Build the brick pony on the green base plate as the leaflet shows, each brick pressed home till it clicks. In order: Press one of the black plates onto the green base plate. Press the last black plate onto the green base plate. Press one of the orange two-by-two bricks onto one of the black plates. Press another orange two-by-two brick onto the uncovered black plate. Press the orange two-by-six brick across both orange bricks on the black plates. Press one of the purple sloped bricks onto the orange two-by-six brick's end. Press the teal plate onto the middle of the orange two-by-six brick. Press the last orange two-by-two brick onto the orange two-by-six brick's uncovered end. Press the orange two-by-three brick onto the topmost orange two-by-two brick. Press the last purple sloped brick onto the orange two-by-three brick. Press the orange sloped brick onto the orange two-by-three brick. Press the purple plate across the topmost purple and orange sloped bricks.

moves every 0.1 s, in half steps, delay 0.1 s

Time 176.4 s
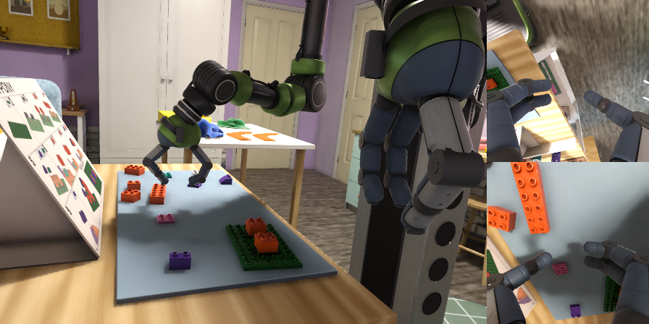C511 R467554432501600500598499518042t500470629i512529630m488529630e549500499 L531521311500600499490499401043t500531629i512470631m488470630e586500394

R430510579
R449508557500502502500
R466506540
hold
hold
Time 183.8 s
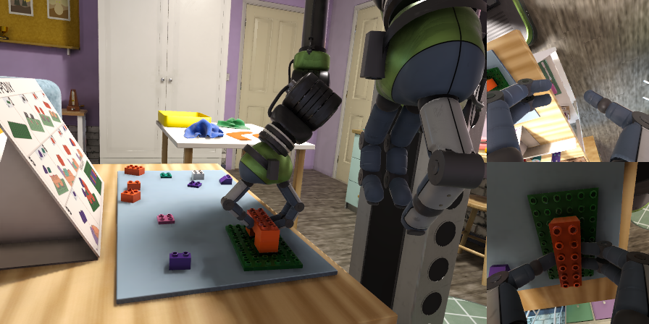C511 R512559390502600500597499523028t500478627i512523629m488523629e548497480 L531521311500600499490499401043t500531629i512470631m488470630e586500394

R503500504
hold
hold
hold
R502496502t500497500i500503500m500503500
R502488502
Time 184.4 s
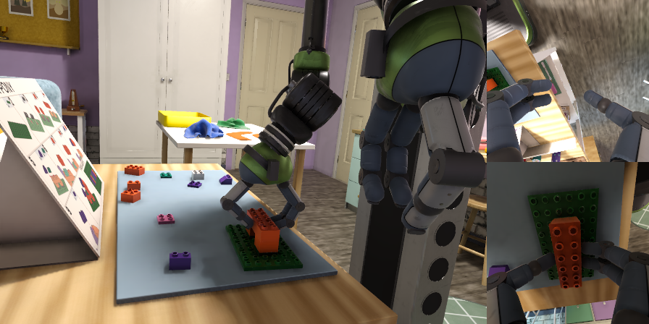C511 R512559390501600500597499523031t500477626i512525629m488525629e548497480 L531521311500600499490499401043t500531629i512470631m488470630e586500394

R502474502t500497500
R500462502t500497502i500502501m500502501
R491450495500502500500t500497502
R477446486500506500500t500497502i500502501m500502501
R457452471500510500500t500498502
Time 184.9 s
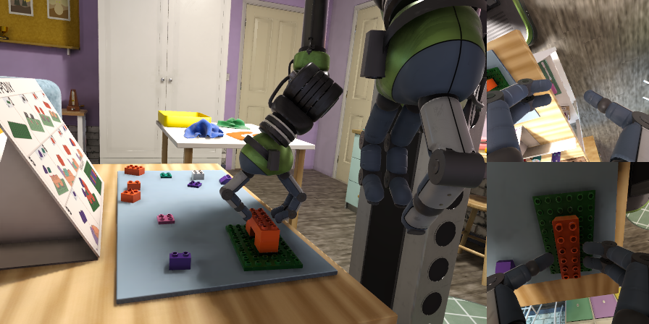C511 R512554390501600500597499523039t500472628i512528630m488528630e548497480 L531521311500600499490499401043t500531629i512470631m488470630e586500394

R436466458500512502500t500498501 L502502502
R416488445500516502500
R402506437500518502500
R398522434500518502500
R402532437498518502500
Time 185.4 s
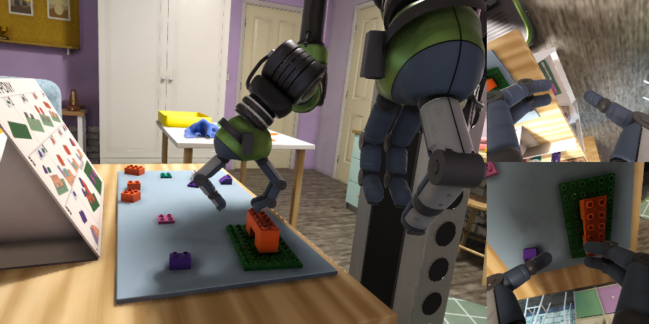C511 R500548381501600500599499515042t500470629i512529630m488529630e544493469 L531521311500600499490499401043t500531629i512470631m488470630e586500394

R414536445498516502500
R430534455498514502500
R450526470
R469516483500506502500
R483508493
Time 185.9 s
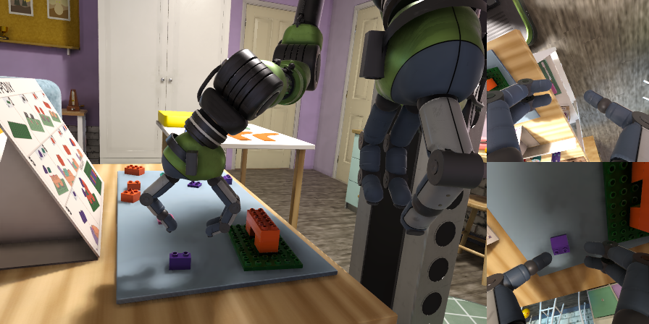C511 R483555370500600500600500504043t500470629i512529630m488529630e535484453 L531521311500600499490499401043t500531629i512470631m488470630e586500394

R494504499
hold
hold
hold
hold
R503512504
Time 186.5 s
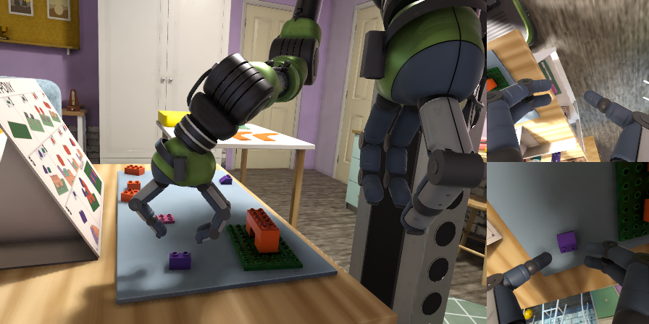C511 R481556369500600501600500503043t500470629i512529630m488529630e533482451 L531521311500600499490499401043t500531629i512470631m488470630e586500394

R503526506498502500500
R503540506
R503546508t500504500i500496500m500496500
R503544508t500505500
R503536508i500496500m500495500
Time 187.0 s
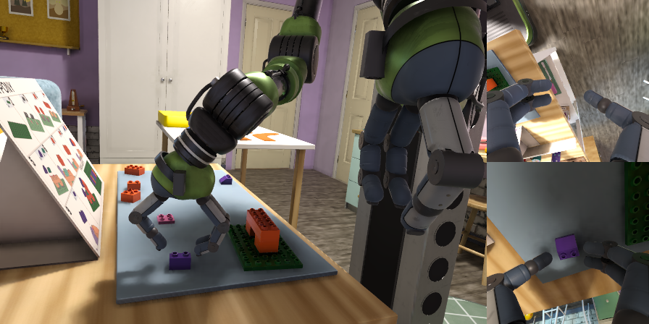C511 R481562369500600500600500502040t500471629i512528630m488528630e532481449 L531521311500600499490499401043t500531629i512470631m488470630e586500394

R503522508t500505500i500496500m500496500
R503512508t500505501i500496501m500496501
Ri500496501m500496501
R503502508t500499500i500496500m500501500
R503500508i500495500
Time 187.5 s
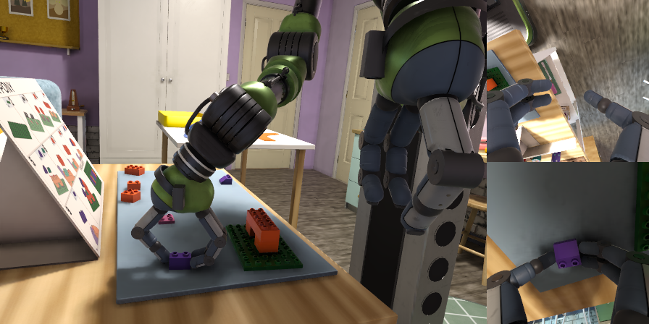C511 R481566369500600500600500502029t500477630i512522631m488524631e532479447 L531521311500600499490499401043t500531629i512470631m488470630e586500394

Ri500495500
Rt500505498i500499499m500496499
Rt500512495i500496497m500492497
Rt500517492i500492496m500488496
Rt500515492i500490495
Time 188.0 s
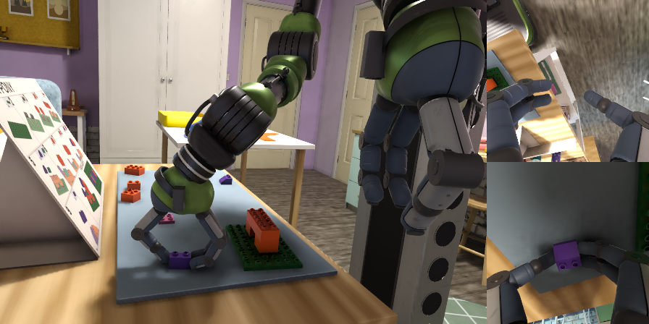C511 R481567369500600500600500502027t500478629i512521630m488523630e532479447 L531521311500600499490499401043t500531629i512470631m488470630e586500394

Ri500489495m500488495
R501494508t500513493
hold
Rt500512494
hold
hold
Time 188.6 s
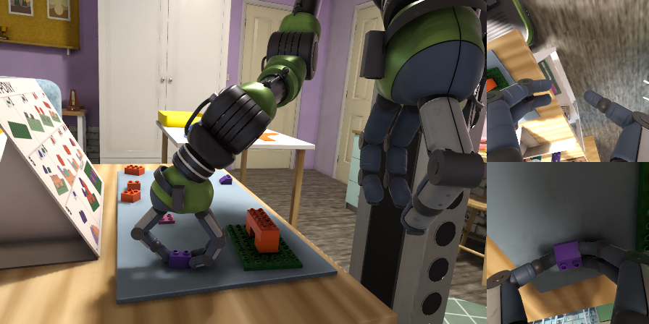C511 R481566369500600500600500502026t500479628i512521630m488523630e532479447 L531521311500600499490499401043t500531629i512470631m488470630e586500394

R505492507500502500500
R505488507500506500500
R510482509500516502500
R516478510500530502500
R524472512500550500500
R531468513498568500500
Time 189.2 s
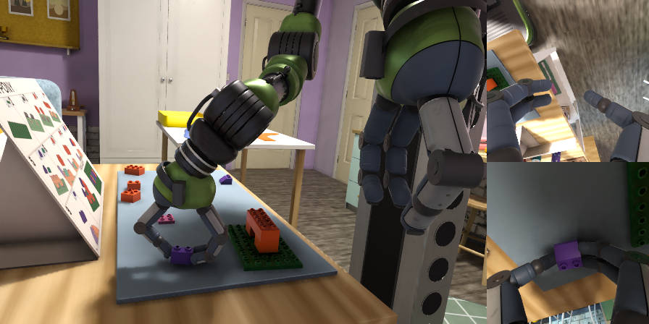C511 R482564369500600500600500493026t500479628i512521630m488523630e532479447 L531521311500600499490499401043t500531629i512470631m488470630e586500394

R537464516492586501500
R539464518484596503500
R544464519474602504500
R544466519468602503500
R544464519463602498500
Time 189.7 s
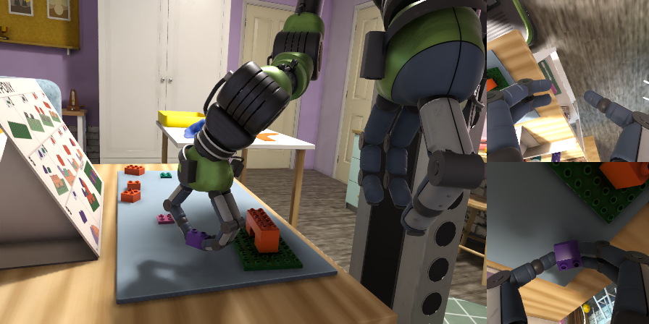C511 R488558371497600491580497440026t500479628i512521630m488523630e534479447 L531521311500600499490499401043t500531629i512470631m488470630e586500394

R544466519461602494500
R544466519460602488500
R543468517463602484500
R541468517464600478500
R541470517465598471500t500512495m500487494
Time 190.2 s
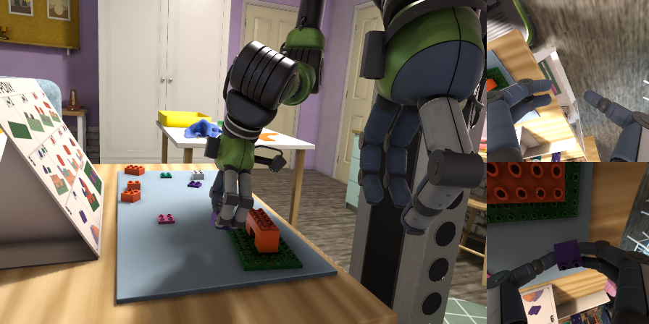C511 R496551373489595471525474407026t500479628i512521630m488523630e538487456 L531521311500600499490499401043t500531629i512470631m488470630e586500394

R541472517470596466500
R543476517474596464500
R543482515481596461500
R543488515487596458500
R541496513497596456500
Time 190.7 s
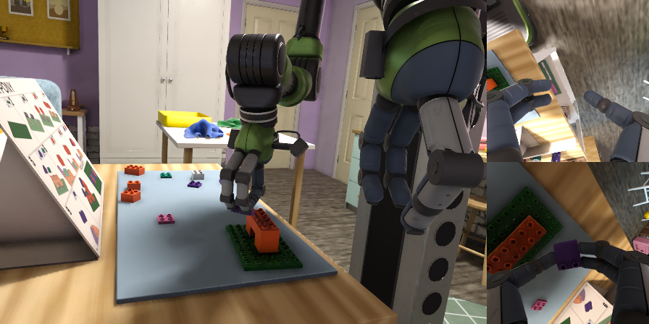C511 R504546376486591461459459418026t500478629i512520630m488523630e539491465 L531521311500600499490499401043t500531629i512470631m488470630e586500394

R543500513503596455500
R540504512513598455500
R540506512521596458500
R536508510531586464500
R532510507536572470500
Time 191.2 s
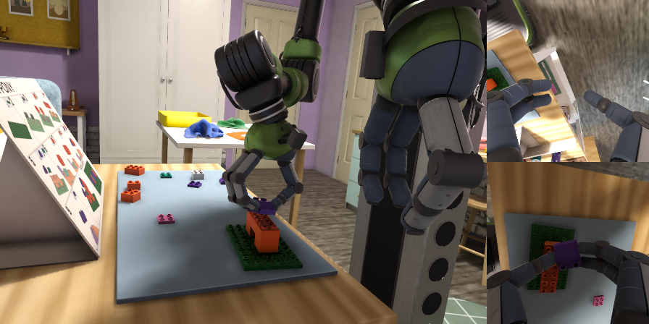C511 R511547378491596473410481460026t500478629i512520630m488523630e538492467 L531521311500600499490499401043t500531629i512470631m488470630e586500394

R523512506539554477500
R517510503538536484500
R511508504529520491500
R507504503517510495500
hold
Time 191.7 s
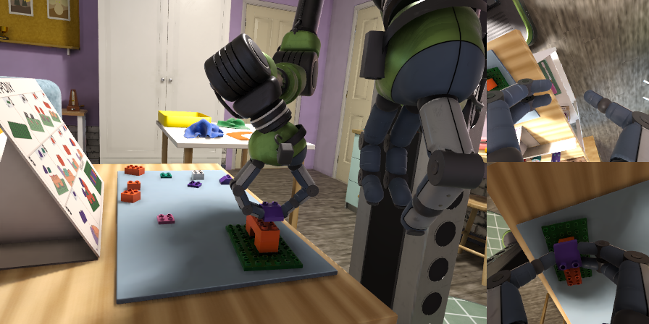C511 R515549378499600498401499488026t500478629i512520630m488523630e535488460 L531521311500600499490499401043t500531629i512470631m488470630e586500394

hold
hold
hold
R502514502498502502500
R504524501
R505528503499502504500
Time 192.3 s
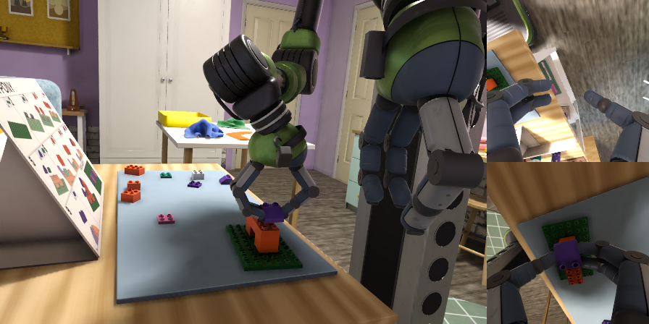C511 R515549378500600500401500489026t500478629i512520630m488523630e535487459 L531521311500600499490499401043t500531629i512470631m488470630e586500394

R505524503
R503518504
R503516504498500500500
R503514504494500499500
R503514504487500496500
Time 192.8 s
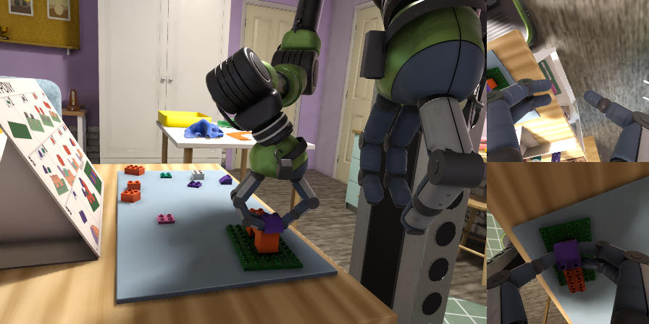C511 R515553378498600499401498490026t500478629i512520630m488523629e535487459 L531521311500600499490499401043t500531629i512470631m488470630e586500394

R503518506481500495500
R503518506479500495500
R503516506483500497500t500512495i500489494
hold
hold
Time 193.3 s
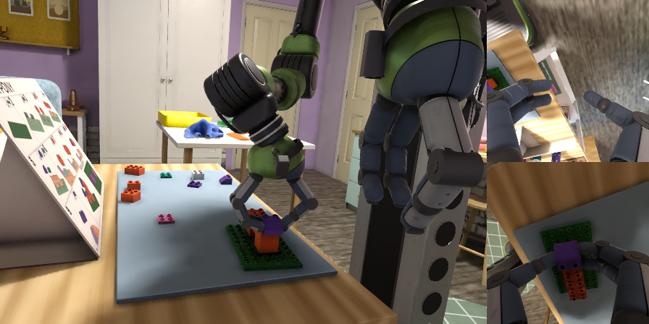C511 R515554378501599488401500490026t500478629i512520630m488523628e536490463 L531521311500600499490499401043t500531629i512470631m488470630e586500394

hold
hold
R503508504506500501500t500506498i500494498m500494499
R503504504512500502500t500501500i500499500m500499500
R503502504t500499500i500501500m500501500
R503502504509502503500t500497500i500503500m500502500
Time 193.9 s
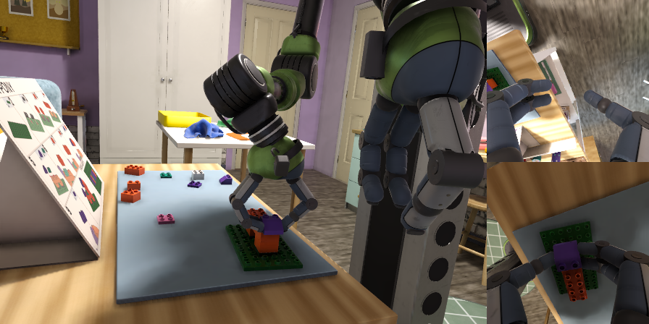C511 R515554378501599489401500490027t500477629i512520629m488523628e536490463 L531521311500600499490499401043t500531629i512470631m488470630e586500394

R503502504504502501500t500497500i500504500m500503500
Ri500503500
R503498504m500502500
Rt500498500i500502501m500500501
Ri500502501
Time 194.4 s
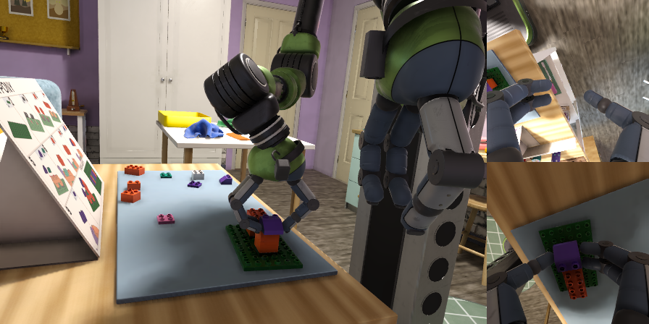C511 R515555378500600493400499490034t500474629i512524629m488526628e535489462 L531521311500600499490499401043t500531629i512470631m488470630e586500394

Ri500502501m500500502
R503500504498500500500t500497500i500504500m500503501
R503492504492500501500i500504500
R503482506483500505500
R503466506471500507500
R503448508461498511500
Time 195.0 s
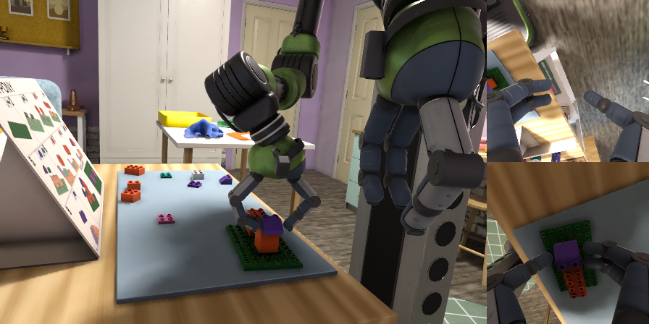C511 R515554378499600490400498490041t500470629i512529630m488528630e536490464 L531521311500600499490499401043t500531629i512470631m488470630e586500394

R499434518458496513500
R493426530460490515500
R480434550464482518500
R467448570469474523500
R451472595475464531500
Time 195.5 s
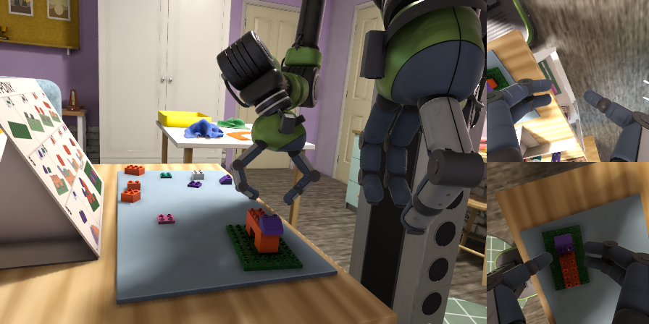C511 R514542381492594466401488488042t500470629i512529630m488529630e541496478 L531521311500600499490499401043t500531629i512470631m488470630e586500394

R442490613482458537500
R436504626491454542500
R433510631498454547500
R431514633506456548500
R429518633514456548500
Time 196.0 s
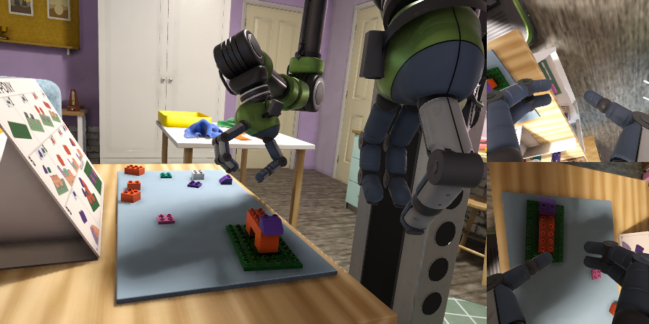C511 R502538401483585451413463466042t500470629i512530630m488529630e548499495 L531521311500600499490499401043t500531629i512470631m488470630e586500394

R429520633522458547500
R429520632528458546500
R429522632536458543500
R429522632539458540500
R428524630545458537500
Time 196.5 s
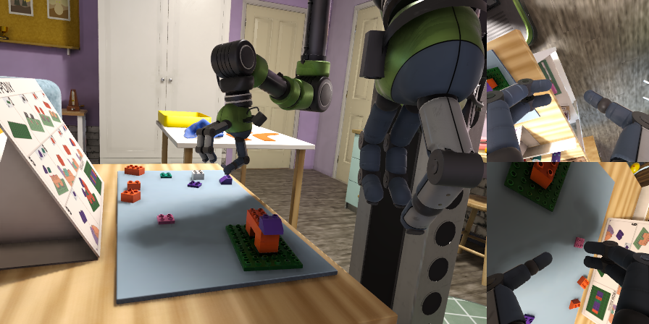C511 R488541425471584454441447439042t500470629i512530630m488529630e555500506 L531521311500600499490499401043t500531629i512470631m488470630e586500394

R429524632548458533500
R426526630551458526500
R427526632554458519500
R424528630555456511500
R424528630554454505500
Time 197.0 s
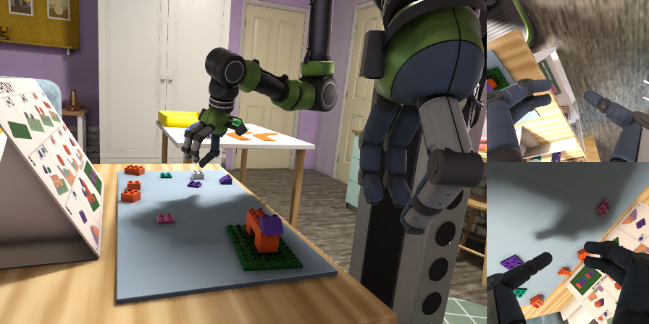C511 R474545450465589470472460413042t500470629i512530630m488529630e559499508 L531521311500600499490499401043t500531629i512470631m488470630e586500394

R422528631552452497500
R422530631549450490500
R422530631544448483500
R424530626538448475500
R432530615529452467500
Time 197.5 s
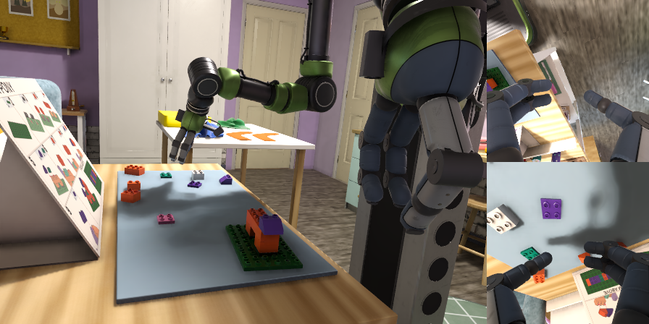C511 R460551475474596490502490401042t500470629i512530630m488529630e556500504 L531521311500600499490499401043t500531629i512470631m488470630e586500394

R439528599522458462500
R454522575512468465500
R468516552508478474500
R485508529504488485500
R494504515
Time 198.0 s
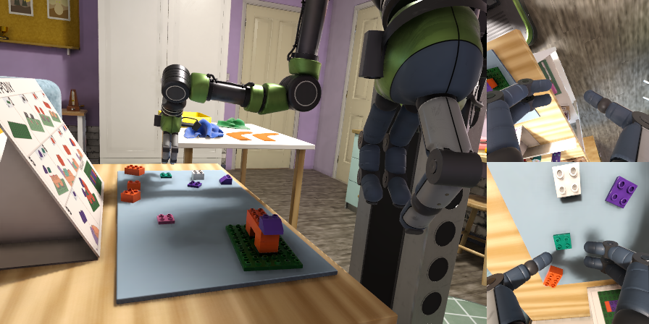C511 R449555492497600499528500404042t500470629i512530630m488529630e544499500 L531521311500600499490499401043t500531629i512470631m488470630e586500394

hold
hold
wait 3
R504504499
hold
R504506499
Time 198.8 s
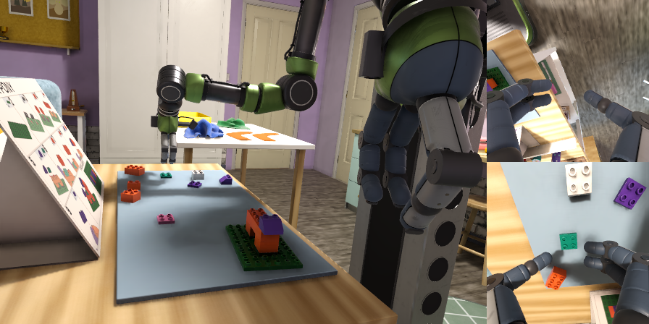C511 R448556494500600500530500405042t500470629i512530630m488529630e542499500 L531521311500600499490499401043t500531629i512470631m488470630e586500394

hold
hold
hold
hold
R502514502
R502526500
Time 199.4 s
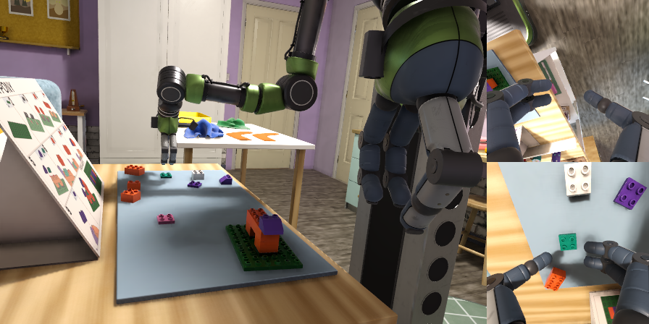C511 R448556494500600500530500405042t500470629i512530630m488529630e542499500 L531521311500600499490499401043t500531629i512470631m488470630e586500394

R502542500
R502550500
R502548502
R502540502t500504500i500496500m500496500
R502526502i500495500
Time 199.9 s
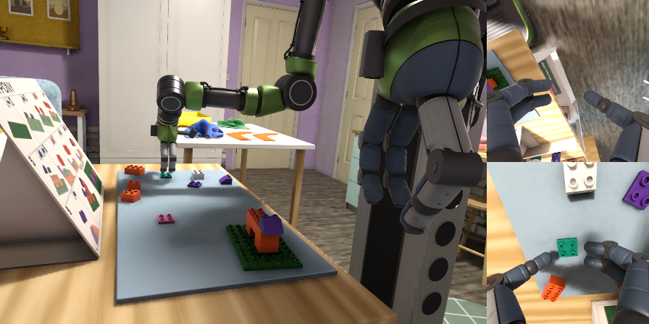C511 R448563494500600500530500405042t500470629i512530630m488529630e542499500 L531521311500600499490499401043t500531629i512470631m488470630e586500394

R502518502t500504500m500496500
Rt500504500i500495500m500496500
Rt500504500i500495500m500496500
Rt500504500i500495500m500496500
Rt500504500i500495500m500496500
